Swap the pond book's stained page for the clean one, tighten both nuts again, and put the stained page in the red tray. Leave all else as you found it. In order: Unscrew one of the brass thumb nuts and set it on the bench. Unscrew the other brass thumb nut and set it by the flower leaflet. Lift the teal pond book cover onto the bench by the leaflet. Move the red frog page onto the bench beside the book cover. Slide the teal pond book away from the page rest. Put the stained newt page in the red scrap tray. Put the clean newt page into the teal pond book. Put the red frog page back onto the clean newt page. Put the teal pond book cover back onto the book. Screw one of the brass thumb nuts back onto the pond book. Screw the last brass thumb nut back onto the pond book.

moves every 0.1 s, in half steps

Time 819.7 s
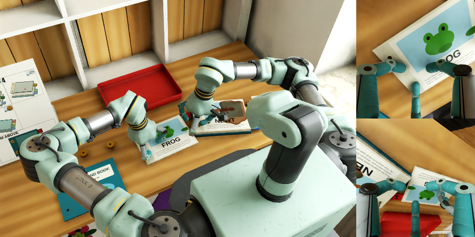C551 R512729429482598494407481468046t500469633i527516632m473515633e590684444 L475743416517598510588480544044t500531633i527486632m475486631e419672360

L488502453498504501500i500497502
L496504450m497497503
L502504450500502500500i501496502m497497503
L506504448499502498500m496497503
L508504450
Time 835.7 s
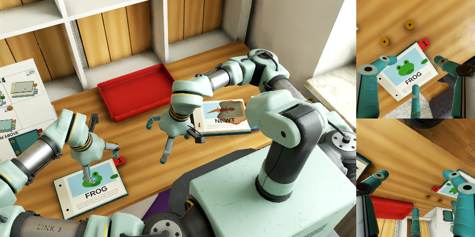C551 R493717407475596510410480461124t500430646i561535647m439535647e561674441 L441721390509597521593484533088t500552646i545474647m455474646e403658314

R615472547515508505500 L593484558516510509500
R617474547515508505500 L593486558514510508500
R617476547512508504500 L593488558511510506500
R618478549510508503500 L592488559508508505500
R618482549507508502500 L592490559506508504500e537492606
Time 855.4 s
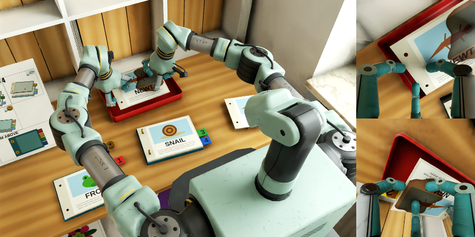C551 R479726481477596514413486453045t500469635i526516632m474515632e556671439 L442728467510595530590478539046t500531633i527485632m473485633e436666378

R494496496 Lm501505498
L511496500
Rt500507496
hold
R495500491t500506497 L512500498i500503500
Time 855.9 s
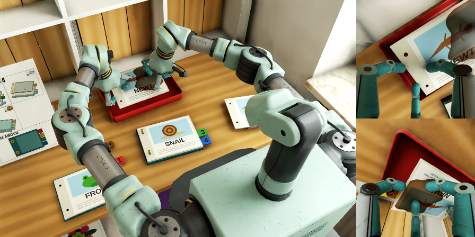C551 R479726482476596515413486453045t500470634i526516632m474515632e556671439 L442728467510595531590478538046t500531633i527485632m473485632e436666378

R496510491 L513510499
R498522490 L514522499
R499532492t500506497 L514532499
R499532492 L514534499
R499528492 L513528499
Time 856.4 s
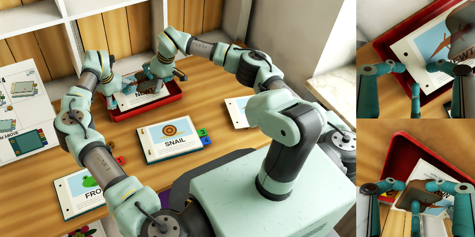C551 R479732482476596515413486453046t500469634i526516632m474515632e556674439 L442734467510595531590478538046t500531633i527485633m473485632e437669378

R496522491 L512524498
R497518493t500506497 L511518500m500504500
R497516493 L510516498
R496510491 L511510500
hold
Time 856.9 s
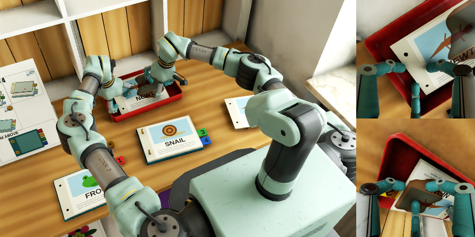C551 R479736482476596515413486453046t500469634i526516632m474515632e556677439 L442738467510595531590478539046t500531633i527485633m473485633e437672378

Rt500505498
hold
Li499502499
R497496493t500506498 L510496498
R500496496 L507496497
R503496497 L504496494
R506496500 L500496494m501504499
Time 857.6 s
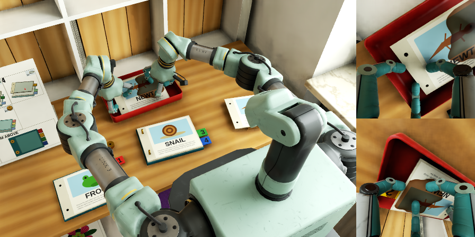C551 R480736482476596515413486453045t500469634i526516632m474515632e556677439 L442738467510595531590478538046t500531633i527485632m473485633e437672378

R508498499 L497496493i500502500
R509498501 L495496493
R511496502t500502499 L493494492
R509484501t500499500 L495484493i500499501m501501500
R506472500t500496500 L498472494i500498501m500499500
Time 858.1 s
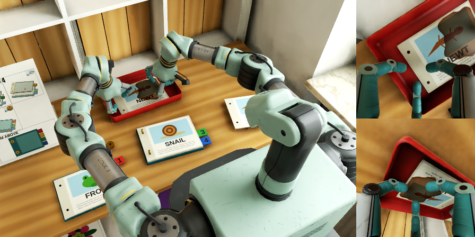C551 R481736482476596514413485453042t500474632i526516632m474515632e558677439 L441737466510595531590478538044t500531633i527487632m474488632e436672377

R504458499 L500458496i500498500m500497500
R504452499t500497500 L500452496
R503454497 L501454497m499497501
R503462497 L503464497
R503478497 L503478497
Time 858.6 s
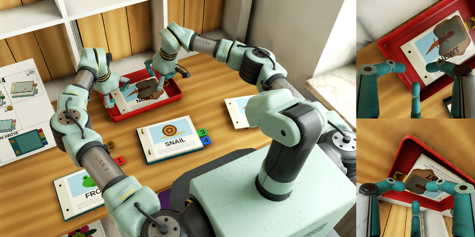C551 R481727482476596515413485453045t500469632i526516632m474515632e558672440 L441729466510595531590478538046t500531633i527485632m473485633e435667377

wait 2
R501496497
hold
L503496497
hold
R505498496 L505496496
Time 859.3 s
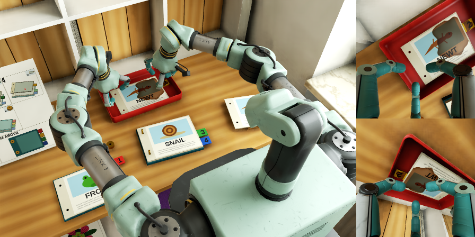C551 R481726483476596514413485453045t500469632i526516632m474515632e558671440 L441728466510595531590478538046t500531633i527485632m473485633e435666377

L507496495
hold
L503496497
R503496497
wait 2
R519490495 L519490493
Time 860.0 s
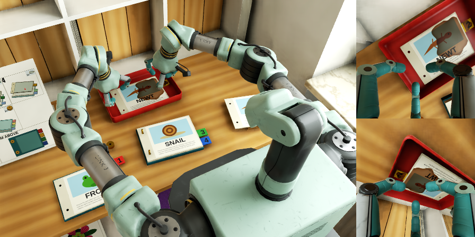C551 R482726482476596514413485453045t500469632i526516632m474515632e559671440 L441728466510595531590478538046t500531633i527485632m473485633e435666377

R539484489 L539484489
R569478484 L567476485501502502500
R590476478503502503500 L587474481503502503500
R609480472504506505500 L603474479504506505500
R619486469507508508500 L612478478507506506500
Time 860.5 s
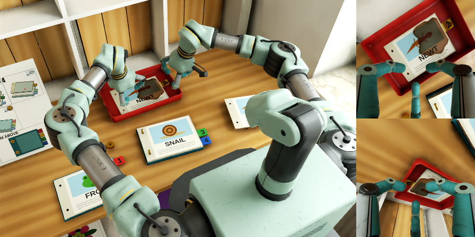C551 R498722479474595517412485454045t500469632i526516632m474515632e577671445 L457724463509594532591479536046t500531633i527485632m473485633e433663376

R622490467507510508500 L617482480507510508500e517496515
R622492467507510508500 L615484481510510509500
R620494466505510507500 L615484481507510508500
R620496466502508506500 L614486479505510507500
R620496466500508504500 L615490481500510504500
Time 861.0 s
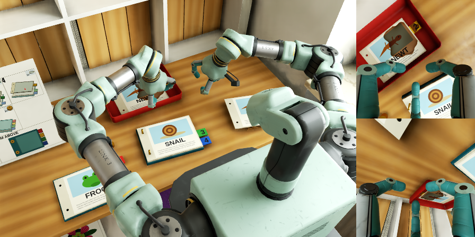C551 R525721472470592524410482460045t500469632i526516632m474515632e608673444 L482721459506593537594483528046t500531633i527485632m473485633e438660379

R621496468494510502500 L615492481496510501500
R618498467489510500500 L613496482491510499500
R617498469486510497500 L613498482486510497500
R616500468483510494500 L611500482481510495500
R616500468477510492500 L612502484478510493500
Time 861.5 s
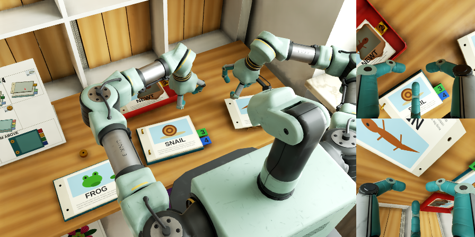C551 R551721466473595518407479469045t500469632i526516632m474515632e632672436 L508721456509596528596484523046t500531633i527485632m473485633e452658388

R617502469475510490500 L612504484476510492500
R617502469473510491500 L612508484473510491500
R617504469473508491500 L612512484472510489500
R613508471473508491500 L611516482475508490500
R606516474480506493500 L604524481482506492500
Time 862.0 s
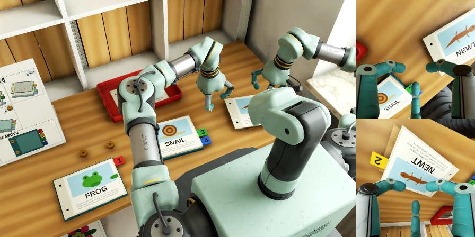C551 R574723460479598502405480478045t500469632i526516632m474515632e649669425 L530723453516598509596482520046t500531633i527485632m473485633e473660396

R594526476485504495500 L592530481490504495500
R572526481 L569528484495502498500
R551522487 L549522487
R527512492 L525512492
L509506495
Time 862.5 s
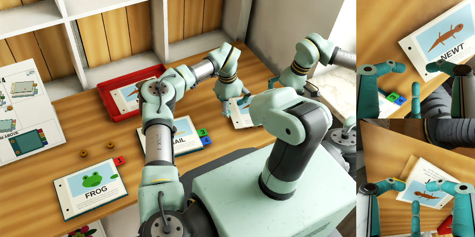C551 R590728456481598496404480481045t500469632i526516632m474515632e658668417 L545729450518598503596482519046t500531633i527485632m473485633e485664398

L500500496
hold
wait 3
R497498499 L497496497
L495498498
hold
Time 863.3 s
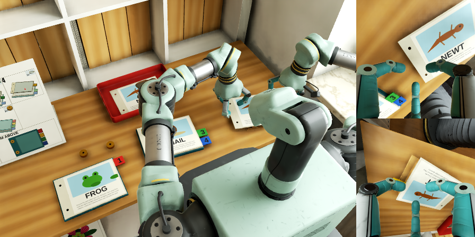C551 R590728456481598496404480481045t500469632i526516632m474515632e658668417 L545729450518598503596481519046t500531633i527485632m473485633e485664398

R497496497
hold
hold
hold
R499508496 L500508496
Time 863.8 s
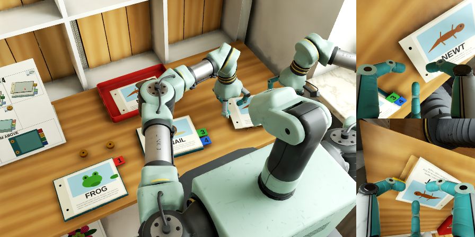C551 R590728456481598496404481481045t500469632i526516632m474515632e658668417 L545729450518598503596481519046t500531633i527485632m473485633e485664398

R499520496 L502518495
R499532496 L502530495
R497534499 L503534497
R497532497 L503532497
R497528497 L503526497
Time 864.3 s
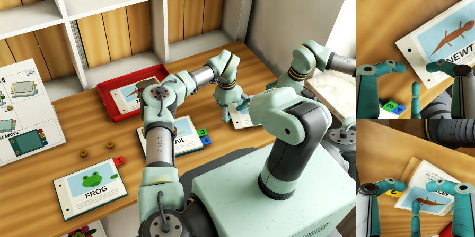C551 R589735456481598496404481481045t500469632i526516632m474515632e657670417 L546736450518598503596481519046t500531633i527485632m473485633e486669398

L501514497
R499506496 L501504497
R492498497 L506500498
R487498494 L510498498
R483496494 L514498499
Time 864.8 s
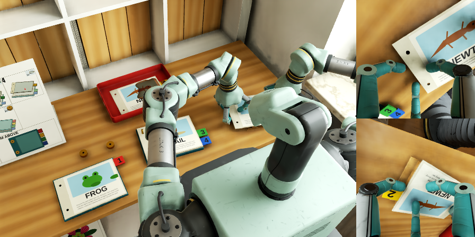C551 R588737456481598496404480481045t500469632i526516632m474515632e657671418 L547738450518598503596481519046t500531633i527485632m473485633e487670398

R483494496 L515494501
R488486496 L510488498
R492478497 L507478497
R494466496500500500500 L505466496m500503499
R497458497t500505498 L503456497i500503500e502486499
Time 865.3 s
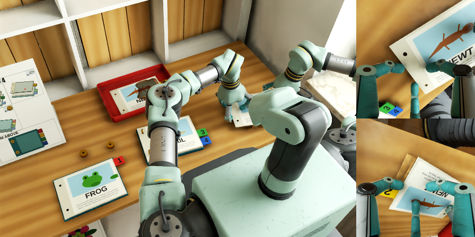C551 R587735456481598496404481481048t500465634i526516632m474515632e656671419 L549736451518598503596482519048t500531633i527482633m473482633e489668398

R497454497 L502452495m500504499e503482501
R497456497t500506497 L502456495i500504500
R494468496t500507497 L503468497m500505499
Li500505500
Rt500507497 L505492496i500505499m500506499
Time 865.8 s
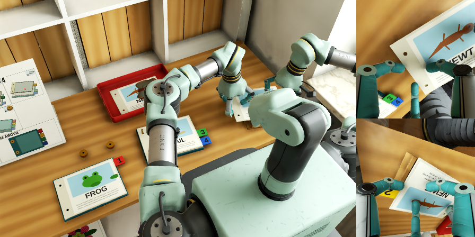C551 R587728456481598496404481482047t500466633i526516632m474515632e656669419 L548728451518598503596482519047t500531633i527483633m473482633e489665398

Rt500508497
Li500505499
R493494494t500509497 L502494495501502497500m500507499
R480488488 L491488488i500506499
R462480480t500510497e480494521 L472480479m500507499
R436476469500498500500 L448476466499498498500m500507499
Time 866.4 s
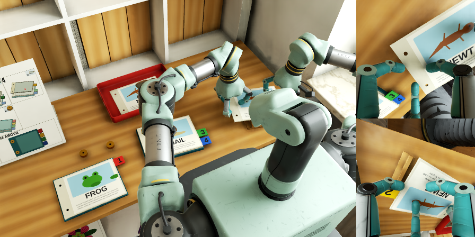C551 R584726454481598496404481482047t500467633i526516632m474515632e655669419 L545727449518598504596481519047t500531633i527484633m473483633e485664398

R413478459502496499500t500510496 L426478454i500506499
R397484450500494500500 L412482444499496498500m500507499
R389490447500492500500t500510496 L405488438500494500500m500508499
R386494446501492502500 L403494437500494500500
R385494446501492502500 L400496436500494500500
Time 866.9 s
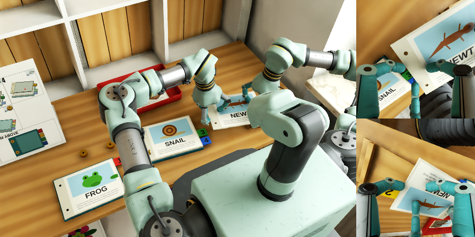C551 R565724445483598496404482478046t500467633i526516632m474515632e643671430 L527725439518598504596481523046t500531633i527484633m473484633e461662392

R385496446501492502500 L400496436499494498500
R383496447501490502500t500511496 L400496436499492498500i500506498
R383496447501490502500 L401496438499492498500
R382496445501490502500 L399496439500492500500
R384496444501492502500t500511496 L401496438500494500500
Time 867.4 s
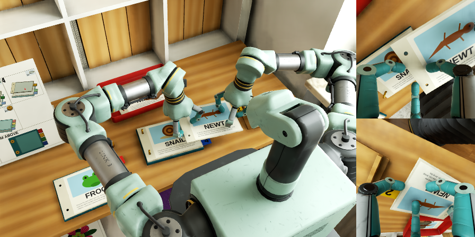C551 R540724434483598495406482472046t500468634i526516632m474515632e622674440 L501725425518598506594481529046t500531633i527484632m473484633e438661379

R384500444499492503500 L401500440500494500500m499508498
R392510450 L409510443
R403518454501494502500t500511496 L420518450499496498500m499509498
R425524463 L441524463
R446522472t500512496 L460522475
